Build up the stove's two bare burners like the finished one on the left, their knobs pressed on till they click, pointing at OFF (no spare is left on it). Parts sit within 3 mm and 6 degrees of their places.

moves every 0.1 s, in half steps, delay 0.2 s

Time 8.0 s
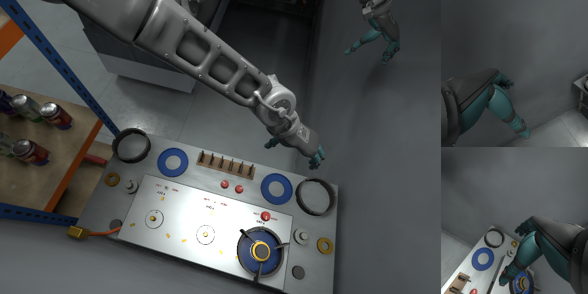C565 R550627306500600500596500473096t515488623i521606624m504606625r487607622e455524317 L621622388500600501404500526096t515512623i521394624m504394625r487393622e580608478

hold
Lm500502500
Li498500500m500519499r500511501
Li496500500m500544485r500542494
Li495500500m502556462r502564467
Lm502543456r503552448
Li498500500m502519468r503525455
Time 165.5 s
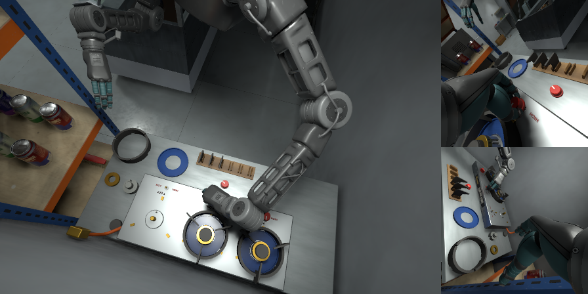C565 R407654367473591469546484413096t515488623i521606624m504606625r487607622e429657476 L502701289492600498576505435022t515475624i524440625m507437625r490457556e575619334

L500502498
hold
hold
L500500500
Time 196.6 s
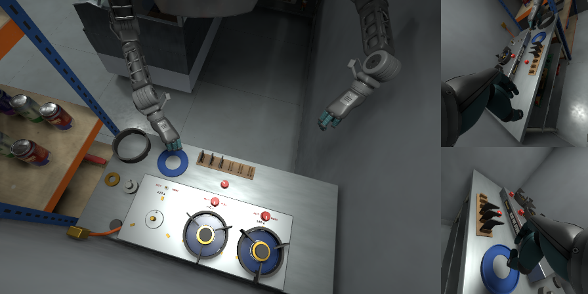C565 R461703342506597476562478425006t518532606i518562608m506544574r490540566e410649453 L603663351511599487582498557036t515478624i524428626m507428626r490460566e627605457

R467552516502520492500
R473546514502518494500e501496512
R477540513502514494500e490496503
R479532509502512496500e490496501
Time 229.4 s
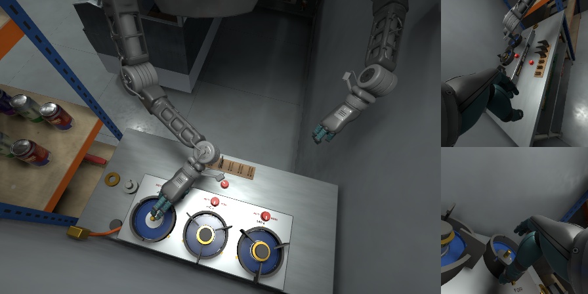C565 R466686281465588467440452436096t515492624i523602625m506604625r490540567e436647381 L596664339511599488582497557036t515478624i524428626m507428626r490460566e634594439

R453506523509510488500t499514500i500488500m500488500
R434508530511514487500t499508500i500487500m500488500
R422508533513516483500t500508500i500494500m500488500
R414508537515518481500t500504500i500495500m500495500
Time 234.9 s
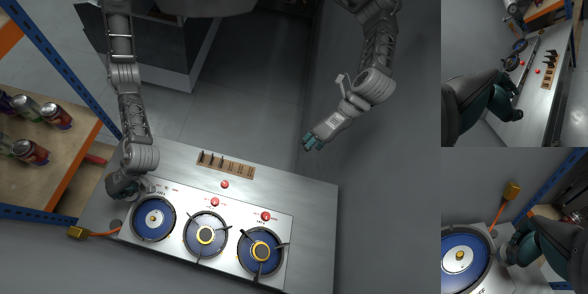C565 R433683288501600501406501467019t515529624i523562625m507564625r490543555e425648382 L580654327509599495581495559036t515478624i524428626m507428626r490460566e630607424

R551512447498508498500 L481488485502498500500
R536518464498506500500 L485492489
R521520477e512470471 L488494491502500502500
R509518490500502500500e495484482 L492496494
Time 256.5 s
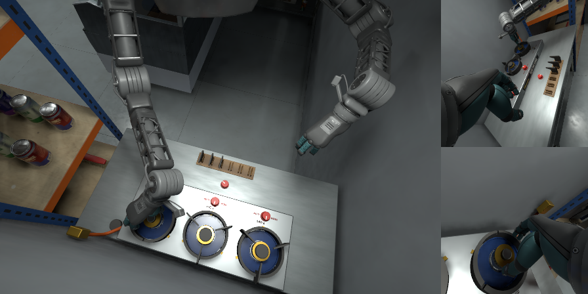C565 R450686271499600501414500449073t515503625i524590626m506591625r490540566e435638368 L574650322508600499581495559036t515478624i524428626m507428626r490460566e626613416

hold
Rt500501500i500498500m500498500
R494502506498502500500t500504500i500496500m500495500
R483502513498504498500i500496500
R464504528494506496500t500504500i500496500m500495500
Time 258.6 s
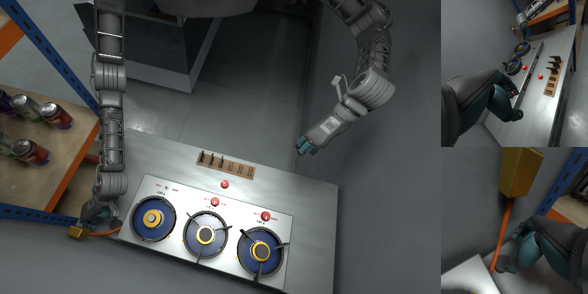C565 R406709269507597476404500473058t515510625i524584626m506584625r490540566e414643377 L574650322508600498581495559036t515478624i524428626m507428626r490460566e626613416

R510528499
R504514500
hold
hold
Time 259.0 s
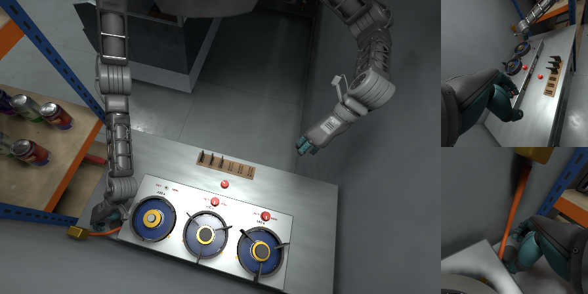C565 R409717268506597475404499473058t515510625i524584626m506584625r490540566e419642373 L574650322508600498581495559036t515478624i524428626m507428626r490460566e626613416

R500506500500500498500t500502500i500498500m500497500
R500512500t500505500i500495500m500495500
R502520498m500495500
R502524498t500504500i500495500m500495500
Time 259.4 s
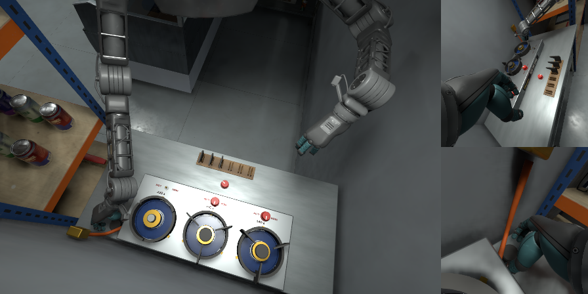C565 R409718268507597475404500473057t515511625i524583626m506582625r490540566e419641373 L573650322508600498581495559036t515478624i524428626m507428626r490460566e626613416

R502520498t500504500i500495500m500495500
R500514498500502500500t500504500i500495500m500495500
R500508500t500504500i500495500m500495500
Rt500504500i500495500m500495500
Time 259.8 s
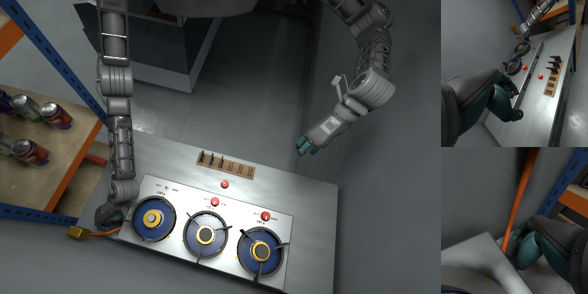C565 R409723268507597475404500473045t515516625i524576626m506576626r490540566e421640370 L574650322508600498581495559036t515478624i524428626m507428626r490460566e626613416

Rt500505500i500494500m500498500
R502504502500500498500t500506499i500497499m500497499
Rt501520496i499491498m499491498r500500498
Rt503532490i498485496m499485495r500500497
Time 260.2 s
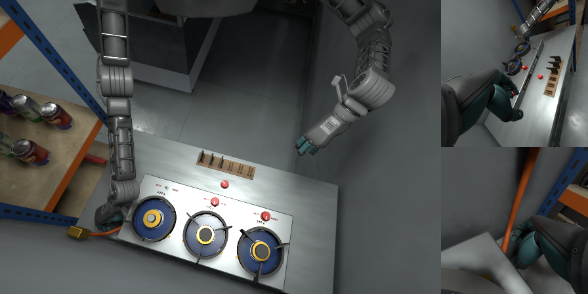C565 R409723267507597475404500474039t515518625i524572626m506573625r490540566e422639369 L573650322508600498581495559036t515478624i524428626m507428626r490460566e626613416

Rt503535488i498483495m499483494
Rt504535488i498481495m500482494r500500497
Ri498480495m500481494r500500497
hold
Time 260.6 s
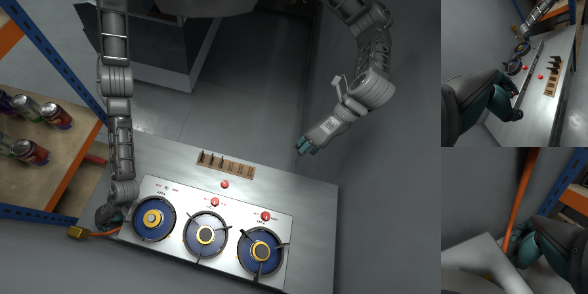C565 R409723267507597475404500474036t515521624i524572625m506572625r490540563e422639369 L573650322508600498581495559036t515478624i524428626m507428626r490460566e626613416

R502502502r500500497
R500498508
R495490516
R489480523t503528491i497485496m499486495r500501497
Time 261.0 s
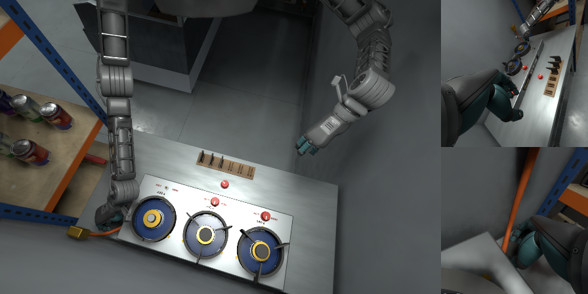C565 R409723267507597475404501474036t515521625i525571626m507572625r490541560e422639370 L573650322508600498581495559036t515478624i524428626m507428626r490460566e626613416

R484472527t503526493i498487497m499487496
R488464525t503527492i498486496e463520542
R493460520t503531491i498484496m499485495r500501499
R493466512t504534488i497482495m499483494r500502499
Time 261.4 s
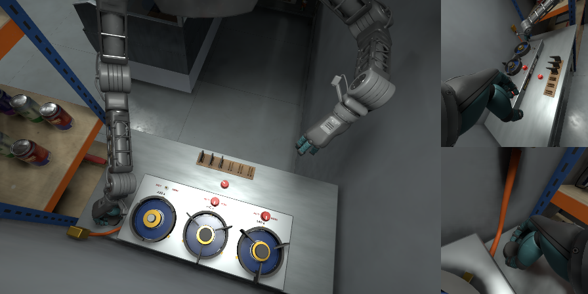C565 R407719273508597475404501474036t515520624i524571626m506572625r490541557e417644377 L573650322508600499581495559036t515478624i524428626m507428626r490460566e626613416

R496476508t504536487
R498488504i498481495
hold
hold
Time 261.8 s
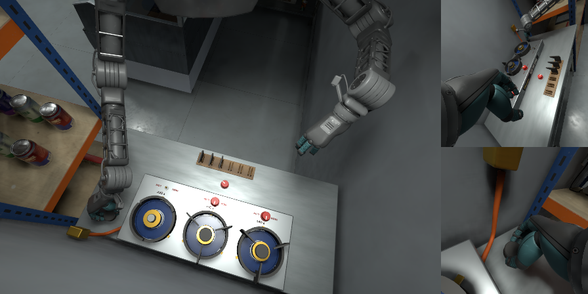C565 R406712276508597475404501474035t515521624i523571625m505571625r490543555e412646383 L574650322508600499581495559036t515478624i524428626m507428626r490460566e626613416

hold
hold
Re512504503
Re524508505
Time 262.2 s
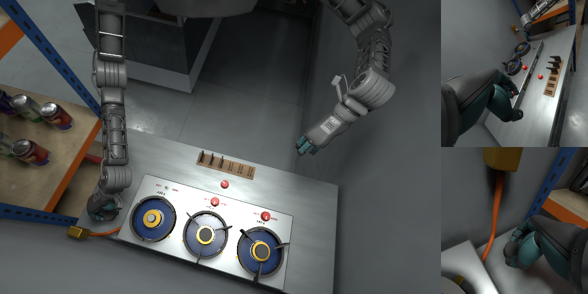C565 R406712275508597475404501474035t516521624i525571626m505572625r490543555e412646383 L574650322508600498581495559036t515478624i524428626m507428626r490460566e626613416

Re526510506
R500500502500500502500
Rt503535488i497481494m501482493
hold
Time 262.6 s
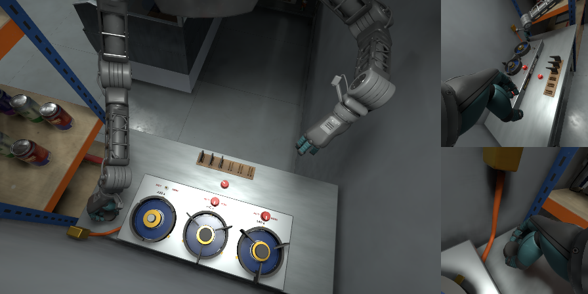C565 R406712275508597475404501473035t516521624i525571626m505572625r490543555e416648384 L574650322508600499581495559036t515478624i524428626m507428626r490460566e626613416

hold
hold
R500492500
R500480500
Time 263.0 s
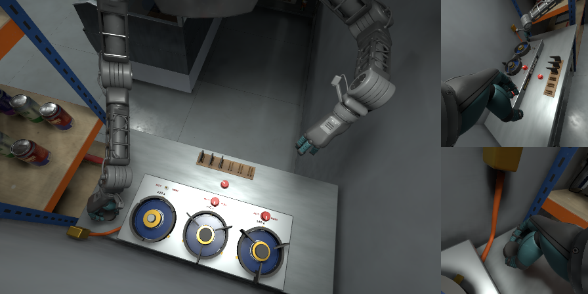C565 R406712276507597475404500473035t516521624i525571625m506572625r490543555e416648384 L574650322508600498581495559036t515478624i524428626m507428626r490460566e626613416

R498462498
R500448498
R512438499500502500500
R528438498
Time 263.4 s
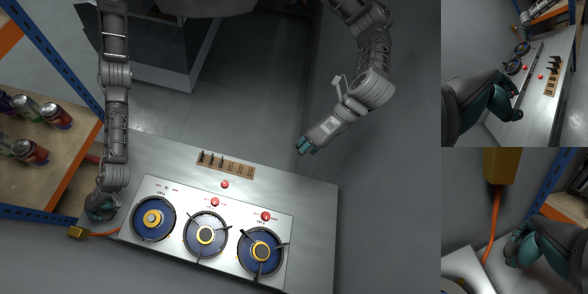C565 R406706275507597475404500473035t516521624i525571625m506572625r490543555e415648385 L574650322508600499581495559036t515478624i524428626m507428626r490460566e626613416

R550446495500504500500
R569456492500506500500e523492479
R587466489500508498500e512482465
R597472488500508498500e509474454
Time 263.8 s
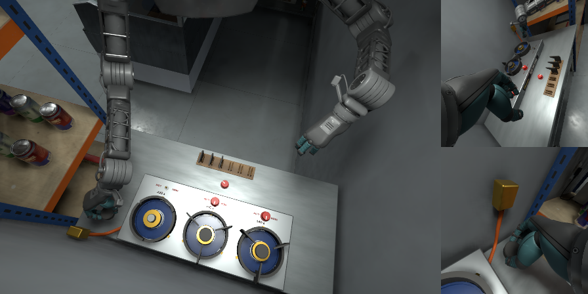C565 R414694275507597475403500476035t516521624i525571625m506572625r490543555e417648384 L573650322508600499581495559036t515478624i524428626m507428626r490460566e626613416

R599476488500508500500e513470451
R599478488500508500500e529472452
R587486489500508500500e544480463
R573496492500506498500
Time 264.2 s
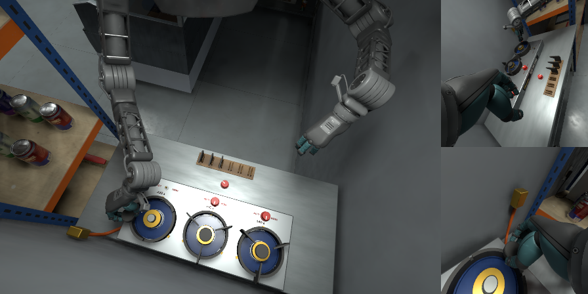C565 R434688273505596474402500482035t516521624i525571625m506572625r490543555e420643376 L573650322508600499581495559036t515478624i524428626m507428626r490460566e626613416

R552506497502504498500
R532512498
R514514497
R502514498
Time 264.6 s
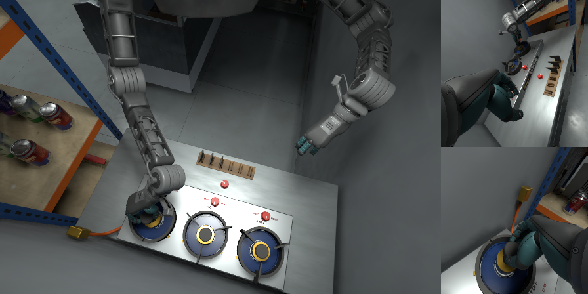C565 R448688271504597475401501486035t516521624i525571625m506572625r490543555e430640370 L574650322508600499581494559036t515478624i524428626m507428626r490460566e626613416

hold
hold
hold
R500500500e490494495
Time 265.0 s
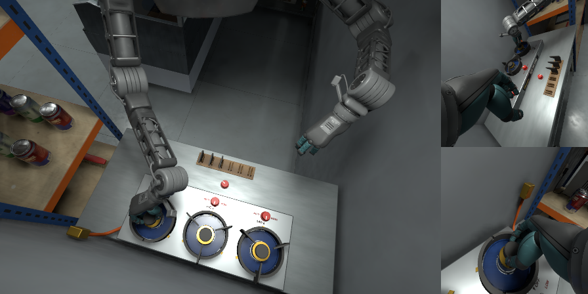C565 R449690271504597475401501486035t516521624i525571625m506572625r490543555e432639369 L573650322508600498581495559036t515478624i524428626m507428626r490460566e626613416

R502498500498500500500e473486484
Re461478476
Re462472472
R502498498e464468472
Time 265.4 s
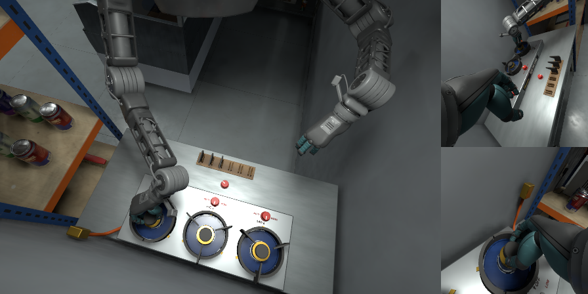C565 R450690271504596474401501486035t516521624i525571625m506572625r490543555e429638368 L574650322508600499581495559036t515478624i524428626m507428626r490460566e626613416

Re458458463
Re464460468
R500500500e474464472
Re478460473
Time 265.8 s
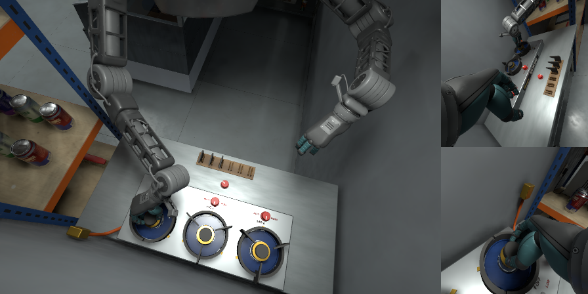C565 R449690271504596474401500487035t516521624i525571625m506572625r490543555e421632362 L573650322508600498581495559036t515478624i524428626m507428626r490460566e626613416

R502498498e482458473
Re488458473
Ri496481494e487456475
R502498500e491454475
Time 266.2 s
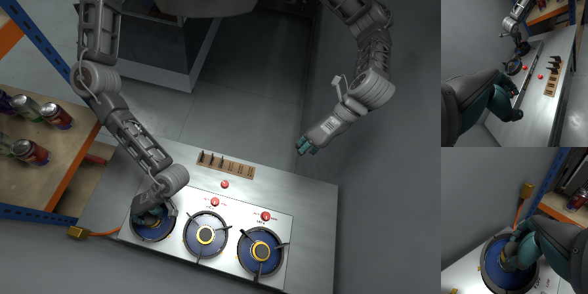C565 R449690271504596474401500487035t516521624i525571625m506572625r490543555e417623356 L573650322508600498581495559036t515478624i524428626m507428626r490460566e626613416

R502498500e495454476
R502500500502498498500e499454476
R502500500e503454478
Re507454478
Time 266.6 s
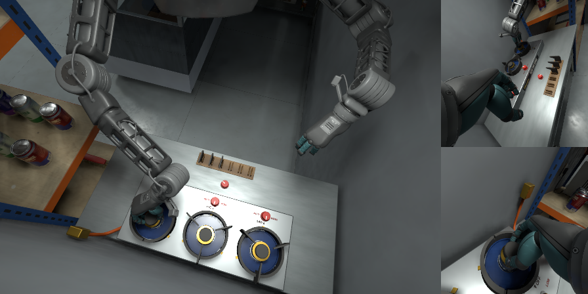C565 R449690271504596474401500487035t516521624i524571625m506571625r490543555e415614350 L574650322508600498581495559036t515478624i524428626m507428626r490460566e626613416

Re511454479
R502500502e515454481
Re519454481
Re523454483
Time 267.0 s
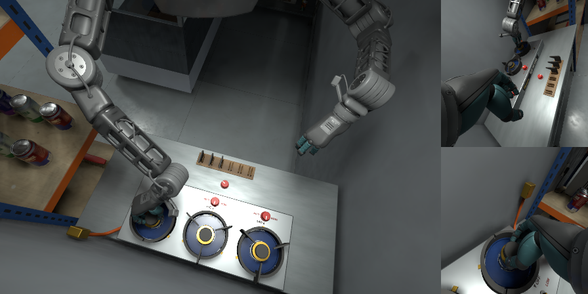C565 R449690271504597474401501486035t516521624i524571625m506571625r490543555e416604346 L574650322508600499581495559036t515478624i524428626m507428626r490460566e626613416

R502500500e527456486
Re531456488
Re537456488
hold
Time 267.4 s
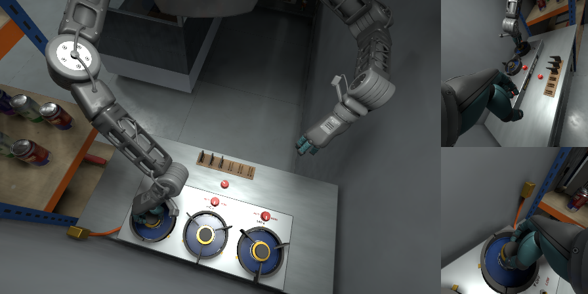C565 R449690271504596474401501487035t516521624i524571625m506571625r490543555e421594342 L573650322508600498581495559036t515478624i524428626m507428626r490460566e626613416

R500498500e512488497
hold
hold
hold
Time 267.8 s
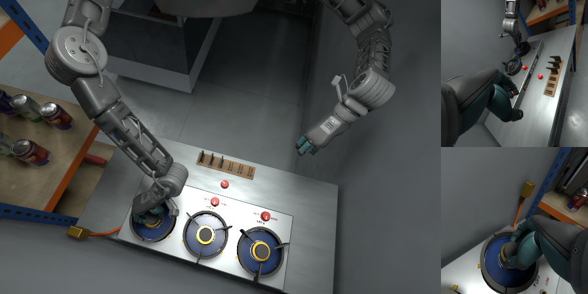C565 R449690271504596474401501487035t516521624i524571625m506571625r490543555e426588341 L573650322508600498581495559036t515478624i524428626m507428626r490460566e626613416

hold
R496500500
R492502502502500500500e490504501
R490504501e484512503
R490504501e484512503
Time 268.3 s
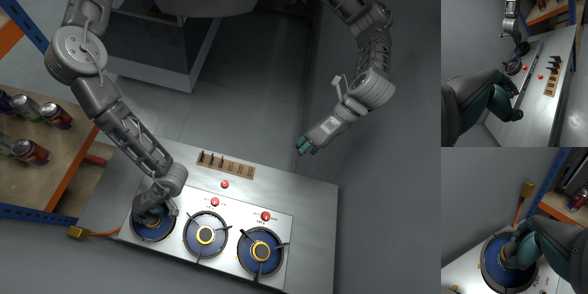C565 R449690271504597474401501487035t516521624i524571625m506571625r490543555e426588341 L574650322508600499581495559036t515478624i524428626m507428626r490460566e626613416

R494506502e488512503
R498508500e496514502
R500510500e498518502
R500510500e496516504
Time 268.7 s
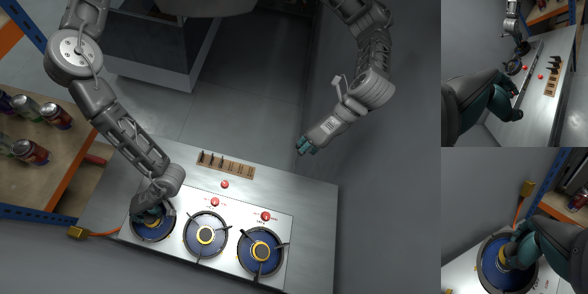C565 R447691271504597475401501487035t516521624i524571625m506571625r490543555e423590341 L573650322508600498581495559036t515478624i524428626m507428626r490460566e626613416

R498510500e498518502
R498510500e496516504
hold
hold
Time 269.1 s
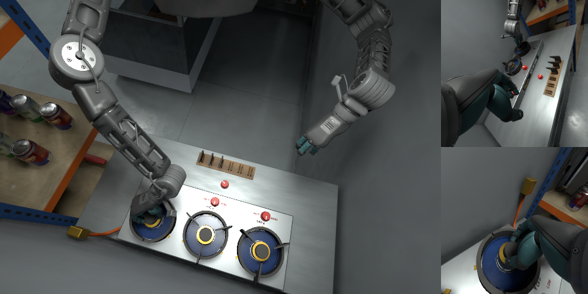C565 R447694271504597475401501487035t516521624i524571625m506571625r490543555e423594342 L573650322508600498581495559036t515478624i524428626m507428626r490460566e626613416

R500504500t501531490i498483495m500486495
Rt500513497i499493498m500494498
Rt500499500i500501500m500501500e496512502
Rt500498500i500503500m500503500
Rt501496500i500505500m500505500
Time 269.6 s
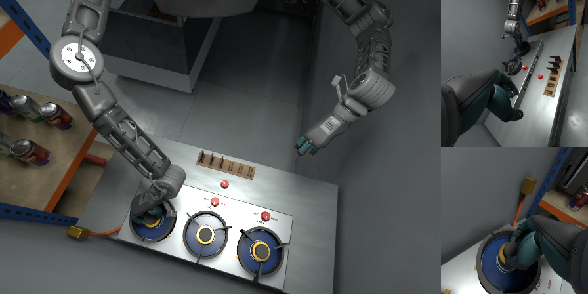C565 R447694271504597475401501487036t515520624i524571625m506571625r490543555e422595342 L573650322508600498581495559036t515478624i524428626m507428626r490460566e626613416

Rt500490500i500512500m500513501r500498504
Ri500509500m500515501r500497506
Rt499495500m500513501r500498507
Rt499500500m500501500r500499506
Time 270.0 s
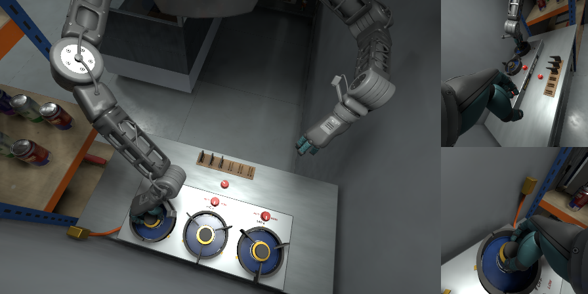C565 R447694271504597475401501487046t516515624i524577625m506575624r490543556e421596342 L574650322508600498581495559036t515478624i524428626m507428626r490460566e626613416

Rt500502500m500497500r500500505
Rt500502500m500496500
hold
hold
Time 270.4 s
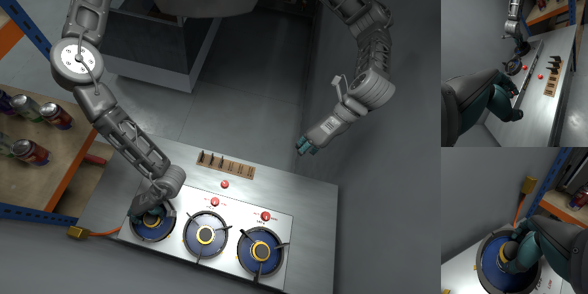C565 R447694271504597475401501487059t515510625i524582625m506585625r490540564e422596343 L573650322508600498581495559036t515478624i524428626m507428626r490460566e626613416

R500494500t500509500i500490500m500491500
R500486500t500511500i500488500m500488500e488500501
R500474502t500511500i500488500m500488500e480496501
R502466506502500502500t500511500i500493500m500489500
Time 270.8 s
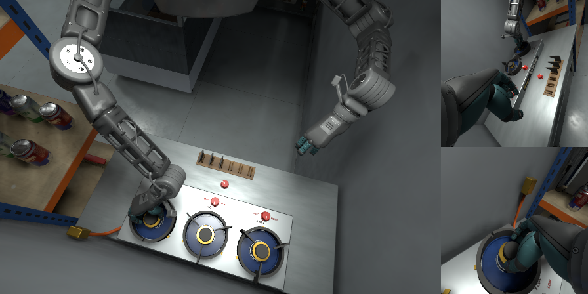C565 R447693271504597475401501487048t515515625i524578625m506579625r490541566e421596342 L574650322508600498581495559036t515478624i524428626m507428626r490460566e626613416

R509464515506502502500t500505500i500495500m500501500
R520472527510506501500t500504500i500496500
R531490546514510501500t500505498m500497499
R539506560520510503500t501517495i499492498m500487497r500500498
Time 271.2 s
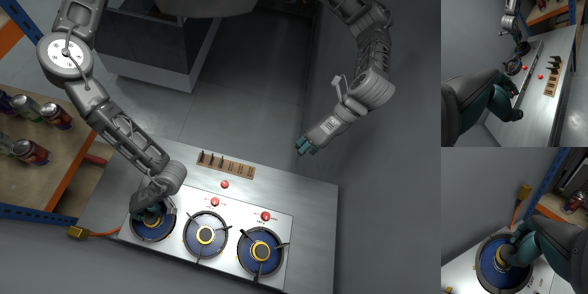C565 R448687274503597478401500488028t515526625i524568625m506570625r490541566e418593342 L573650322508600498581495559036t515478624i524428626m507428626r490460566e626613416

R548518573524512501500t500501500i500499500m500495500r500499500
R551524579526514502500t500501500i500498500m501500500
R551528581526516502500t499492503i500503501m500503502r500500501e540524502
R551528579526514500500
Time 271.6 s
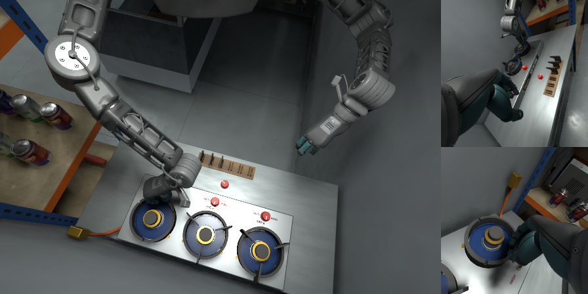C565 R457688288501600492400501496014t516534623i523563625m506563624r490540565e421595342 L574650322508600499581495559036t515478624i524428626m507428626r490460566e626613416

R551528579526514500500
R551528581526514500500t500499500
R551528581526514498500
R549528579526514496500e533526510
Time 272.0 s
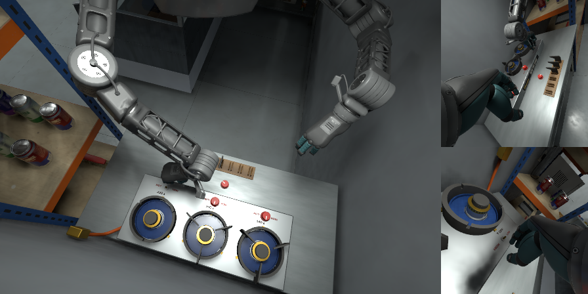C565 R469694307501599512400500508022t515528625i523565625m506565626r490540566e429601343 L573650322508600499581495559036t515478624i524428626m507428626r490460566e626613416

R549528579526514496500e535524510
R550526577524514497500e535528514
R542524571522512497500
R535520558518510495500
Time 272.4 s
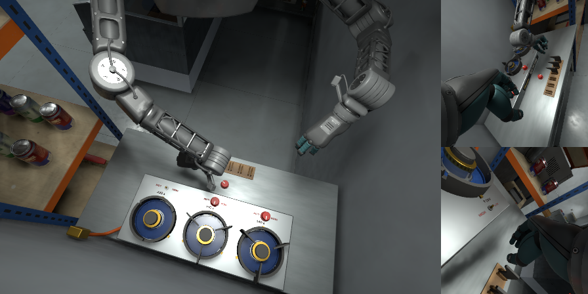C565 R480700325505595530402500518022t515528624i523565625m506565626r490540566e436607346 L573650322508600499581495559036t515478624i524428626m507428626r490460566e626613416

R524514539512508497500
R515510525508504498500
R507504510
hold
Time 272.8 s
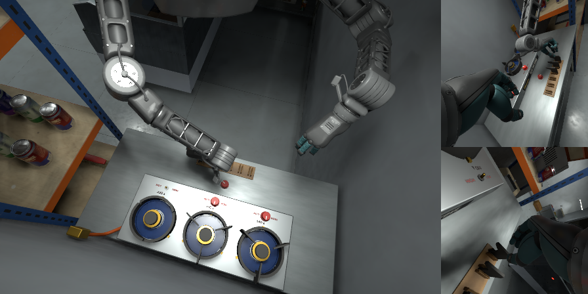C565 R487704336510591541403499525022t515528624i523565625m506565626r490540566e441613349 L573650322508600499581495559036t515478624i524428626m507428626r490460566e626613416

hold
R498508500t500505500i500495500m500494500
R498518500498502498500
R500530500496502498500t500505500i500495500m500494500
R500536498496500498500t500505500i500495500m500494500
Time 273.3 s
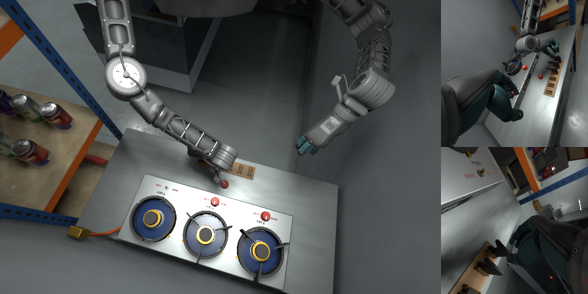C565 R487705337510590542403499525020t515529624i523564625m506564626r490540566e442614349 L573650322508600498581495559036t515478624i524428626m507428626r490460566e626613416

R500532500t500505500i500495500m500494500
R500522500498500500500t500505500i500495500m500494500
R500512500t500505500i500495500m500494500
R500504500498500500500t500500499i500495500m500499499
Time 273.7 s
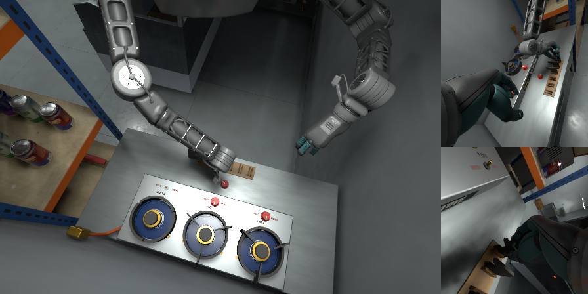C565 R487712337512591540403501525006t515535625i523557626m506556626r490540566e444617352 L574650322508600499581495559036t515478624i524428626m507428626r490460566e626613416

Rt502515494i499494497m500493495r500500499
Rt504530485i497487493m499486491r500500497
Rt506541477i496483490m498481488
Rt506539478r500500497
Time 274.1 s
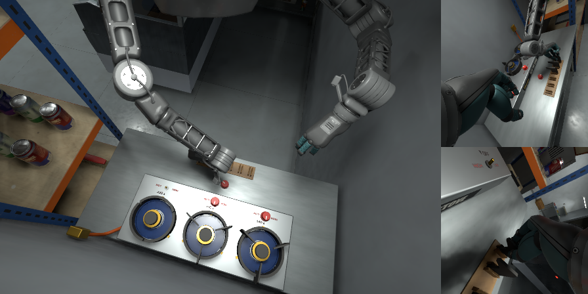C565 R487713337512591539403502525001t515537624i524553626m506553625r490540566e444618352 L573650322508600498581495559036t515478624i524428626m507428626r490460566e626613416

Rt505537479i496482491r500500497
Ri499481491
Rr500500497
hold
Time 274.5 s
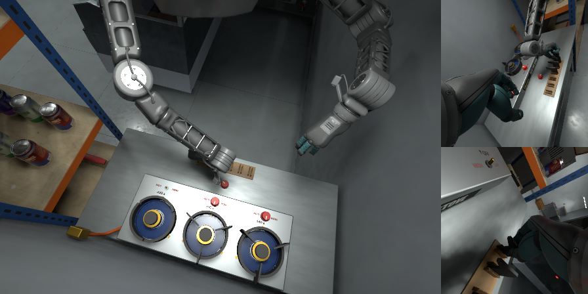C565 R487713337512591539403502525000t515540623i521553625m507553625r490540562e444618352 L574650322508600498581495559036t515478624i524428626m507428626r490460566e626613416

R500498500r500501497
R500490500
R500476500
R498456498r500501498
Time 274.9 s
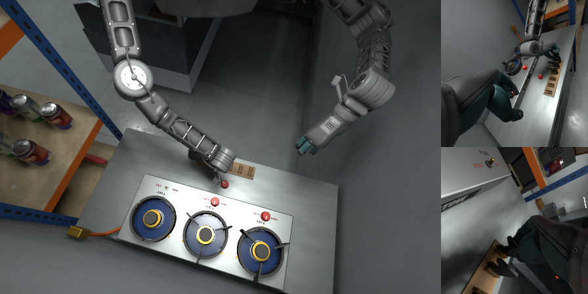C565 R487713337512592539403502525000t515540623i521553625m507553625r490541559e444618352 L574650322508600498581495559036t515478624i524428626m507428626r490460566e626613416

R496440494500498500500e471464476
R489434483500492500500e471456476
R476436473500486500500e469456478
R459446456502476500500
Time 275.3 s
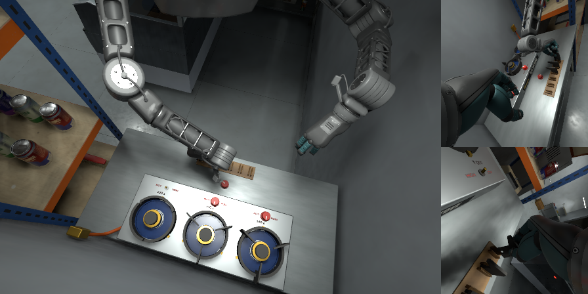C565 R487704337511592539403502525000t515540623i521554625m507553625r490542556e439613349 L573650322508600498581495559036t515478624i524428626m507428626r490460566e626613416

R443458441502466502500
R434468430500458502500
R430472426500456502500
R428474422500454502500
